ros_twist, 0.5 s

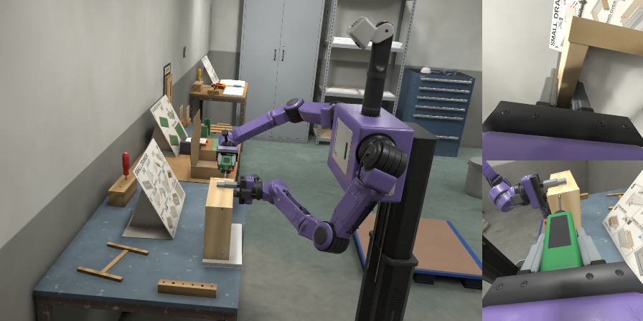R 505 -341 206, 4 97 -24, 100 -5 0, 46. L 531 -93 210, 100 -4 0, 0 0 -100, 19. Base. Camera 564 1488 878, -6 -94 -33, -100 4 7

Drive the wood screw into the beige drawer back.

right_twist: {linear: {x: -0.001, y: 0.012, z: 0.000}, angular: {x: 0.00, y: 0.00, z: 0.00}}
right_gripper: {position: 0.036}
left_twist: {linear: {x: 0.000, y: 0.000, z: 0.000}, angular: {x: 0.00, y: 0.00, z: 0.00}}
left_gripper: {position: 0.000}
cmd_vel: {linear: {x: 0.000, y: 0.000}, angular: {z: 0.000}}
